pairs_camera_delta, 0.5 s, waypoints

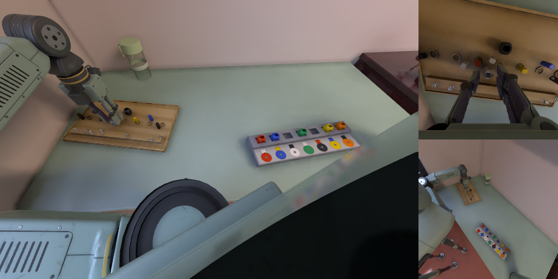R -350 -80 494, 0 54 84, 100 -3 2, 34. Base. Head -27 57. Camera 427, 0 -54 -84

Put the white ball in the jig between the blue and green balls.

position x=+0 y=+6 z=+10 rotation rx=+0.0 ry=-0.1 rz=+0.1 | base forward=+0 left=+0 turn_left=+0.0 | head pan=+0.2 tilt=+0.1
